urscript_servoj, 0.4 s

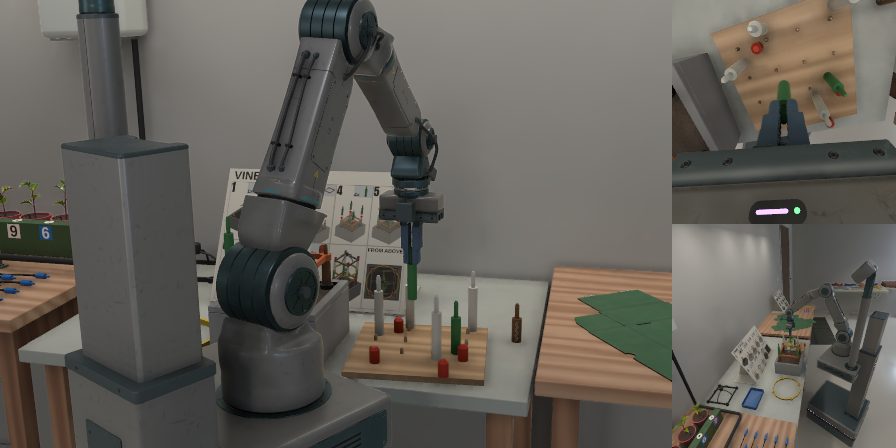R joints -7 23 10 108 -5 49 -2, 516 124 925, 1 0 -100, 37 -93 0, 6. Torso joints 461. Base. Camera -651 -845 1367, 69 69 -24, 70 -71 -3
servoj([-0.1287, 0.3977, 0.1701, 1.8883, -0.0904, 0.8560, -0.0376])
rq_move(240)
set_torso([0.461])
set_base([0.000, 0.000, 0.0000])

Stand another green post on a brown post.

servoj([-0.2257, 0.1690, 0.2290, 2.0141, -0.0519, 0.9569, 0.0867])
rq_move(255)
